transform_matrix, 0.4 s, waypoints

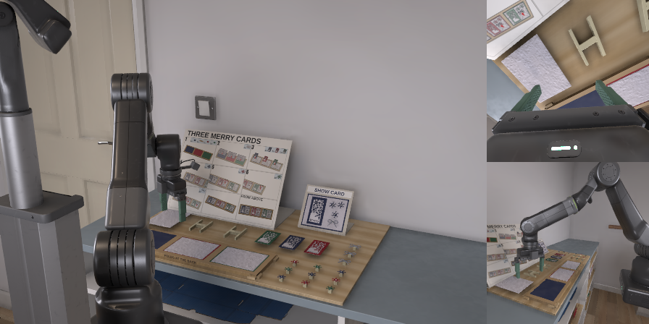R 610 260 67, -1 0 -100, -44 -90 0, 109. Base. Camera -761 -711 756, 85 44 -30, 46 -89 -2
matrix: 0.897 -0.441 -0.005 0.610 -0.441 -0.897 0.000 0.260 -0.005 0.002 -1.000 0.067; gripper: 0.109
base: 0.000 0.000 0.000

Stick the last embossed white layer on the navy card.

matrix: 0.987 -0.162 -0.002 0.641 -0.162 -0.987 -0.001 0.298 -0.002 0.001 -1.000 0.058
